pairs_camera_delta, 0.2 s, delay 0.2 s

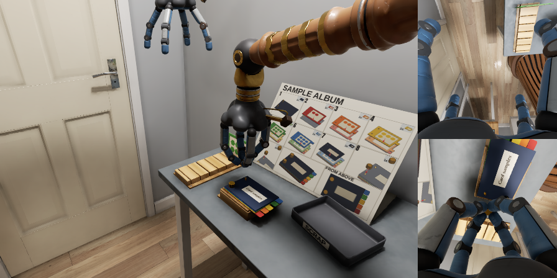R 99 58 735, 0 90 44, -99 6 -11, 10, tips 0 -13 177, 15 -1 177, 0 17 178, -15 -1 178. L -107 -321 875, 0 90 44, 97 10 -21, 195, tips 0 110 179, 110 0 179, 0 -110 179, -110 0 179. Base. Camera 496, 0 -89 -45

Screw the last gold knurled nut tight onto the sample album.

R: position x=+0 y=+12 z=+11 rotation rx=+0.5 ry=-6.0 rz=-3.0 grip=-10 thumb thumb_x=+0 thumb_y=+18 thumb_z=-11 index index_x=-29 index_y=+4 index_z=-20 middle middle_x=+0 middle_y=-32 middle_z=-23 ring ring_x=+29 ring_y=+4 ring_z=-20 | L: position x=+0 y=+0 z=+0 | base forward=+0 left=+0 turn_left=+0.0
